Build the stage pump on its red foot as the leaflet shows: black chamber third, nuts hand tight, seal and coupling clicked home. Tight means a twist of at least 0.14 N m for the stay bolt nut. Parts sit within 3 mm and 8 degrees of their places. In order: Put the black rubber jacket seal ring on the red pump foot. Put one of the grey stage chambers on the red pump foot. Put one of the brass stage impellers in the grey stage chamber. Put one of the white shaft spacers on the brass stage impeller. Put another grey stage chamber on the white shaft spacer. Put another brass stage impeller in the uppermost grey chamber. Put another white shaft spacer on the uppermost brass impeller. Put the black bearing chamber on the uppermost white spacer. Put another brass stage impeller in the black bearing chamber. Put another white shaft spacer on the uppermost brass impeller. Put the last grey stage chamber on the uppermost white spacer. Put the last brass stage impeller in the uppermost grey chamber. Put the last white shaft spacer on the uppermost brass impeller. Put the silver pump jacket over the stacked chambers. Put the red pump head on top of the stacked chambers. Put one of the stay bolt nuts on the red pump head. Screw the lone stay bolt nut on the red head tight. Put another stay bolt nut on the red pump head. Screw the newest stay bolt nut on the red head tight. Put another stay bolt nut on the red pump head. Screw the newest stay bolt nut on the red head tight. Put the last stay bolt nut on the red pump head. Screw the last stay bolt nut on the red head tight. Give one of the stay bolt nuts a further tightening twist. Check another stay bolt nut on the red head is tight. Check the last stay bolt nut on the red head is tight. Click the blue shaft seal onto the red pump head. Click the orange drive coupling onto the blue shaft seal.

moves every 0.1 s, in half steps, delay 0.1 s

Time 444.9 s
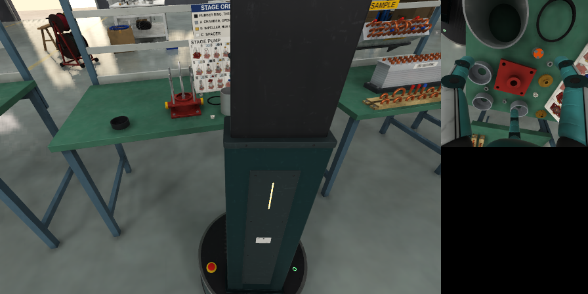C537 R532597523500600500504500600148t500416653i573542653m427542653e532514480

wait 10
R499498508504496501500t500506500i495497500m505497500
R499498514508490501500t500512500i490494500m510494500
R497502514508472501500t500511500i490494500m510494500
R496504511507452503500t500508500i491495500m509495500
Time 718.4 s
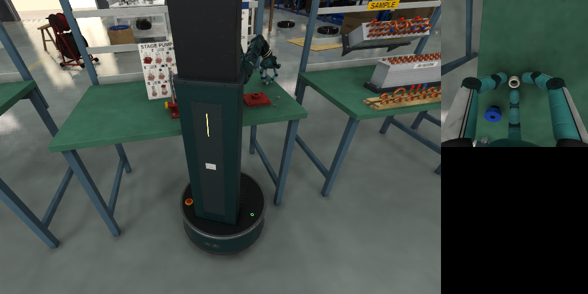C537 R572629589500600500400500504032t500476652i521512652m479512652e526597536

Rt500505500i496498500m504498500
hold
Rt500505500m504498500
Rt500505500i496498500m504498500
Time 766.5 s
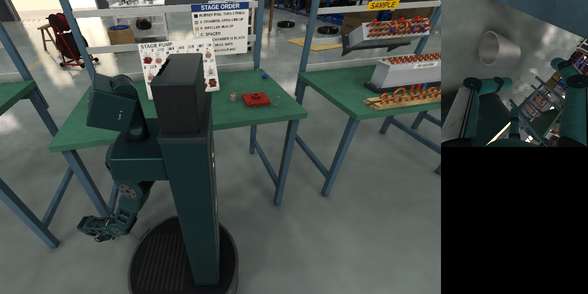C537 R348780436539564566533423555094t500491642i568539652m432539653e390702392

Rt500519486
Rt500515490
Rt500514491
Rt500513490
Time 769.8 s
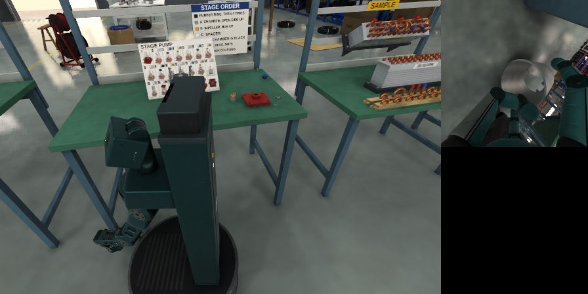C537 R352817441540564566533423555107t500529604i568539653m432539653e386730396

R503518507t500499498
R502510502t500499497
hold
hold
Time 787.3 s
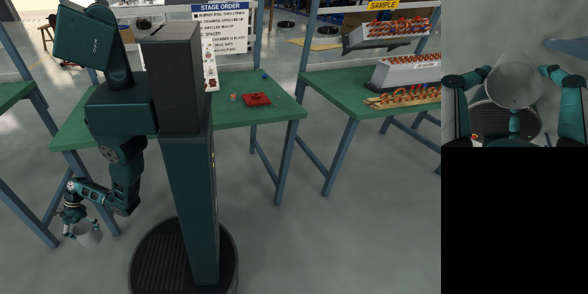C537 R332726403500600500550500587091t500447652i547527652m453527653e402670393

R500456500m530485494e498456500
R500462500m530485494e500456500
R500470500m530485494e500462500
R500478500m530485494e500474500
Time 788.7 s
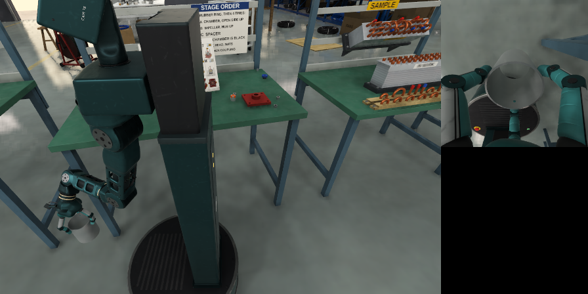C537 R332716403500600500550500587090t500447652i547527652m453527653e401657393

R500468500m531486493e498466500
R502460500m531486493e500462500
R500454500m531486493e500456500
R500448500m531486493e498456500
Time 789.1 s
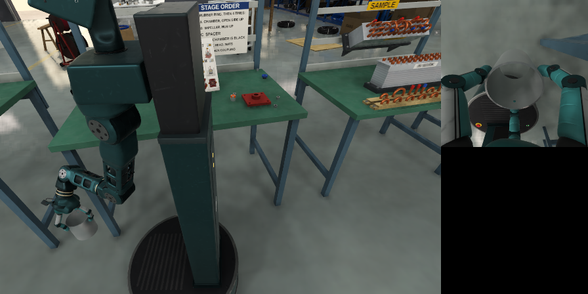C537 R332709403500600500550500587091t500447652i547527652m453527653e402650393

R500440500m531486493e498456500
R500446500m531486493e500456500
R500450500m531486493e498456500
R502456498m531486493e498458500
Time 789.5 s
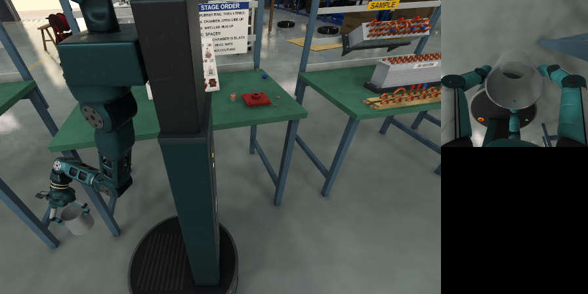C537 R332698403499600500550501587091t500447652i547527652m453527653e402641393

R500454500m531486493e498458500
R500458500m531486493e498458500
R500454500m531486493e498458500
R500456500m531486493e498458500
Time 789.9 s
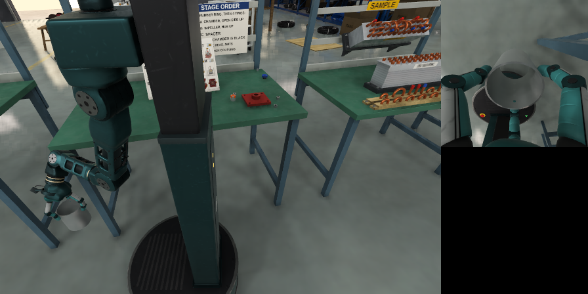C537 R332689403500600500550500587091t500447652i547527652m453527653e402632393

R500454500m531486493e498458500
R500456500m531486493e498458500
R500456500m531486493e500458500
R502458500m531486493e500458500
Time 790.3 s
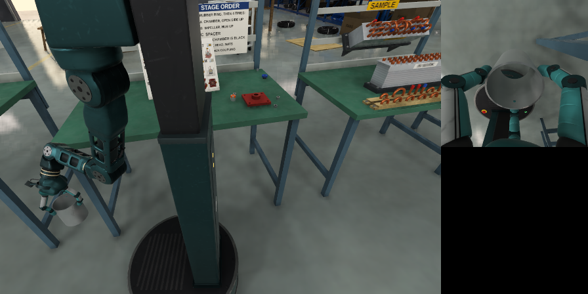C537 R332680403500600500550500587091t500447652i547527652m453527653e401623393

R502454500m531486493e500458500
R500454500m531486493e498458500
R500456500m531486493e498458500
R500456500m531486493e498458500
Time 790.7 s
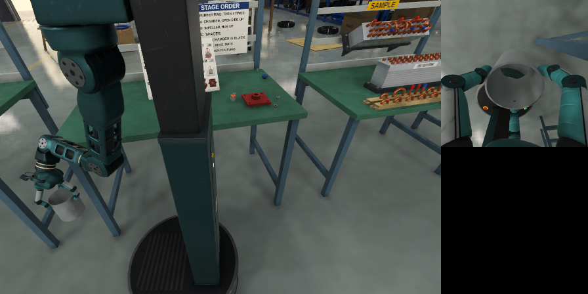C537 R332671403500600500550500587091t500447652i547527652m453527653e402614393

R500456500m531486493e498458500
R500458500m531486493e498458500
R500456498m531487493e498458500
R500454498m531487493e500458500
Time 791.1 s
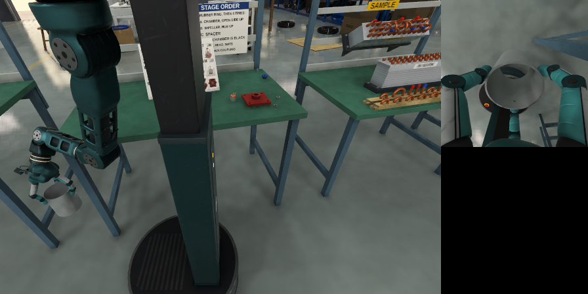C537 R332662403500600500550500587091t500447652i547527652m453527653e402605393

R500454500m531487493e498458500
R502456500m531487493e498458500
R500456500m531487493e498458500
R500458500m531487493e498458500
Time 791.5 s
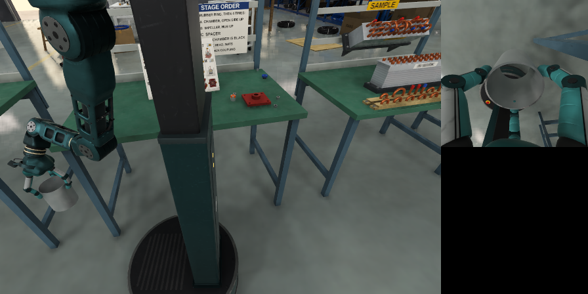C537 R332653403500600500550500587091t500447652i547527652m453527653e402596393

R500456500m531487493e498458500
R500454500m531487493e498458500
R500454500m531487493e498458500
R500456500m531487493e498458500
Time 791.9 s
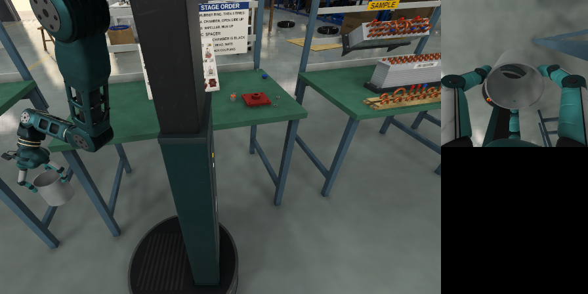C537 R332644403500600500550500587091t500447652i547527652m453527653e402587393

R502462500m531487493e500458500
R502468500m531487493e500458500
R500476500m532487493e498468500
R500484500m532487493e498482500
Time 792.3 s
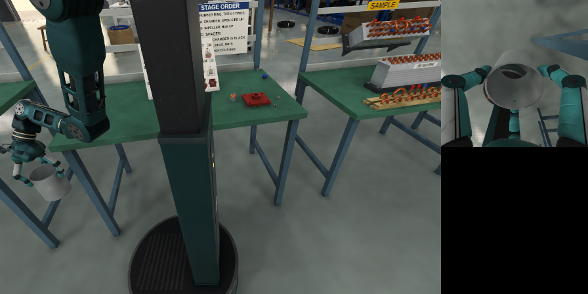C537 R332637403500600500550500587091t500447652i547527652m453527653e402578393

Rm531487493
Rm531487493
R500496500i470483493m532487493
Rm532487493
Rm531487493
R500494500m531487493
R500482500m532487493
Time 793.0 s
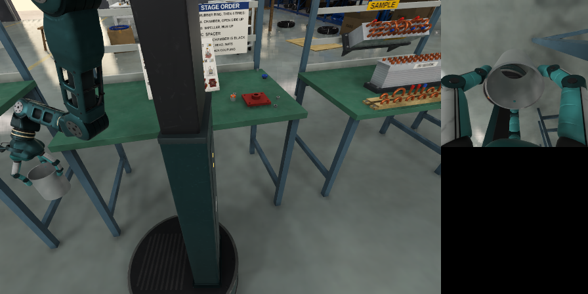C537 R332636403500600500550500587090t500447652i546527652m453527653e402576393

R500468500m532487493
R500452500m532487493
R505440507502502498500m531487493
R517426528505508497500m531487493
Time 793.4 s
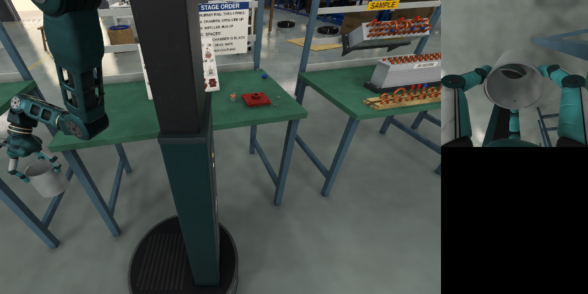C537 R332631403499600500550501587090t500447652i546527652m453527653e402576393

R531418553507516495500m532487493
R543422575509526494500m532487493
R552428591511534494500m531487493
R558436601513538496500m531487493
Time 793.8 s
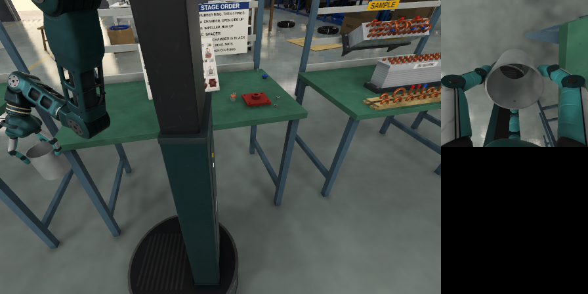C537 R338615413502600504559495580090t500447652i546527652m453527653e402576395

R559442605512540500500m531487493
R561448607512540502500m532487493
R563450608512542502500m532487493
R565452608511546504500m531488493
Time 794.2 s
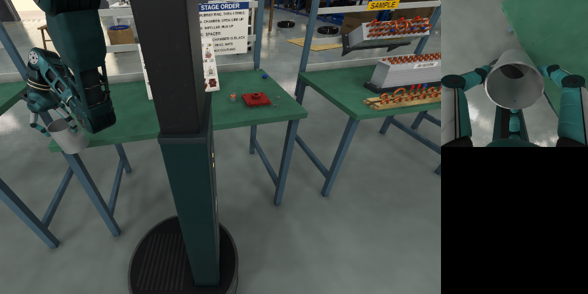C537 R350603435504599511579490560090t500447652i546527652m453527653e405576401

R565450606511548506500m531488493
R570450603511550506500m532488493
R573448599509552506500m532488493
R575446596509554506500m532488493
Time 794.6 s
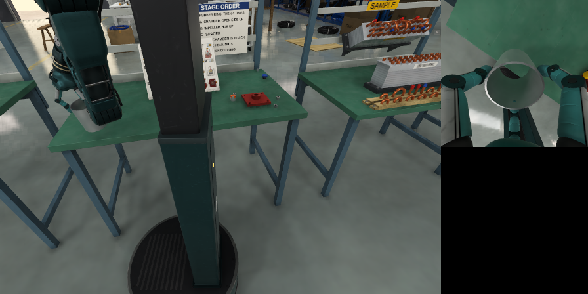C537 R365593457505598517595490529090t500447652i546527652m453527653e409574409

R578442594509554508500m532488493
R581440589506552509500m532488493
R582438585504550509500m532488493
R584434581502548509500m532488493
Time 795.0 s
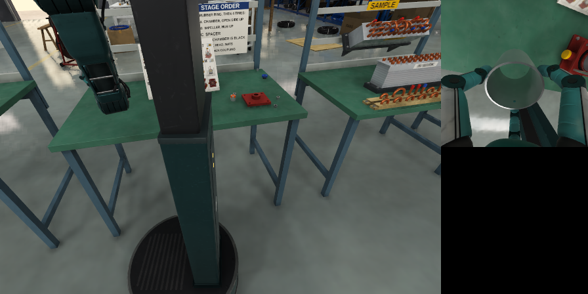C537 R381581476506598519599496490090t500447652i546527652m453527653e413570420

R585432577502548509500m532488493
R589430570500548508500m532488493
R591428566500548508500i470483493m532488493
R592426564498550510500m532488493
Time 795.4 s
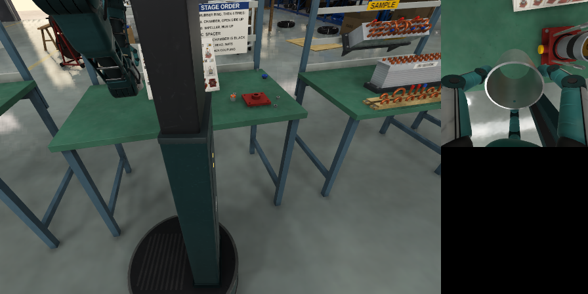C537 R400568493506598517590502456090t500447652i546527652m453527653e419563434

R592426560494554509500m532488493
R597426557492558509500m532488493
R600426554492560509500m532488493
R604434550492558509500m532488493
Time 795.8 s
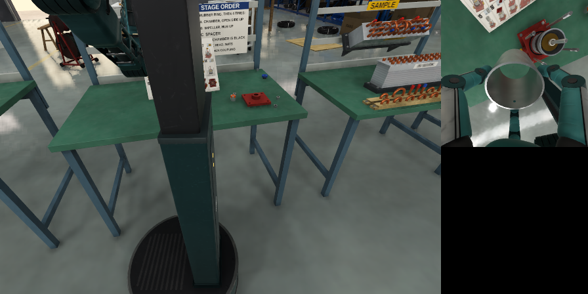C537 R420553505504599511565505424090t500447652i546527652m453527653e428550448

R608446545493556507500m532488493
R607468537493548505500m532488493
R594488528493536505500i469483493m532488493
R564508518495522503500m531488493
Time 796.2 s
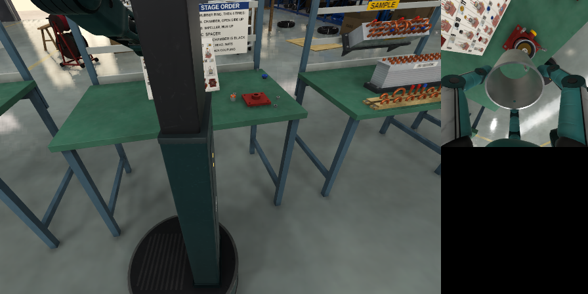C537 R442542515501600503530502405090t500447652i546527652m453527653e440537456

R533516508498510500500m531488493
R510514502m532488493
Rm532488493
Rm532488493
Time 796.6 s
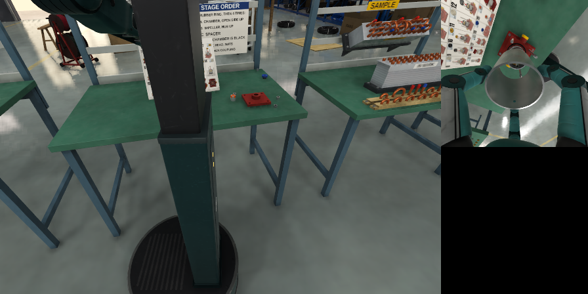C537 R452545517499600500519500402090t500447652i546527652m453527653e445535456

Rm532488493
R501496496m532488493
R500496488500502500500t500522495m532488493
R502504480502504500500m532488493
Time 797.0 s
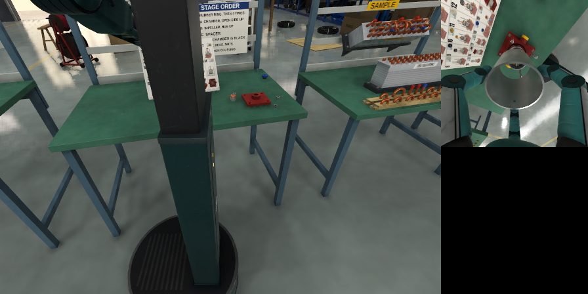C537 R452545517500600500520500402090t500447652i546527652m453527653e445535456

R501526484m532488493
R501550492500502500500m532488494
R500570498m532488493
R500580500m532488493
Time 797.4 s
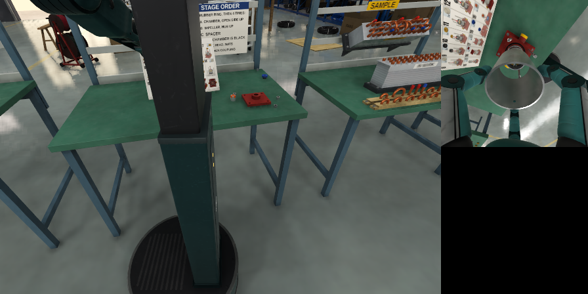C537 R452550514500600501518501402090t500447652i546527652m453527653e445541452

R498574500m532488493
R498568498m532488493
R500576498m532488493
R500590498m532488493
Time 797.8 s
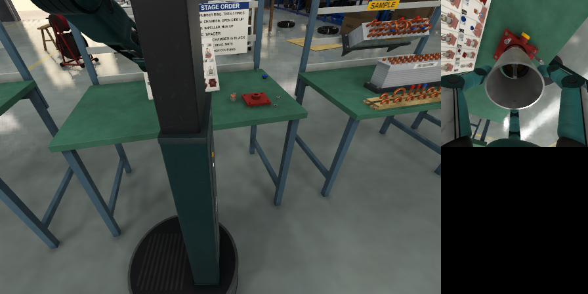C537 R452567514500600501517501402090t500447652i546527652m453527653e443550446

R500592498m532488493
R500580498m532488493
R500556500m532488493
R500532500m532488493
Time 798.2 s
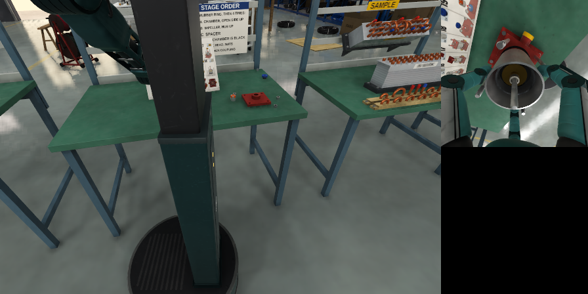C537 R452586514500600500517500402090t500447652i546527652m453527653e441558439

R500516500m532488493
R498510498m532488493
Ri469482493m532489493
R500500500m532489493
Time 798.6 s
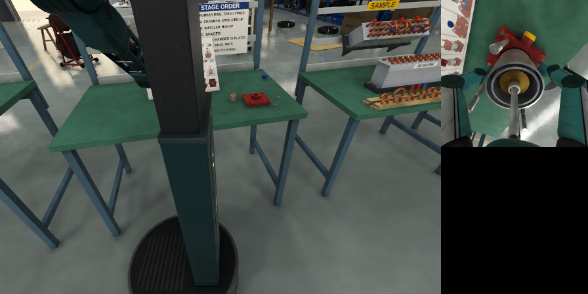C537 R452591514500600501517501402090t500447652i546527652m453527653e441559437

Rm532489493
Rm532489494
R500500498t500515498i478487497m522491497
Rt500504500i493496500m507498500
Rt500499500i501500500m499500500
Rt500499500m499501500
Rt500499500i501501500m499501500
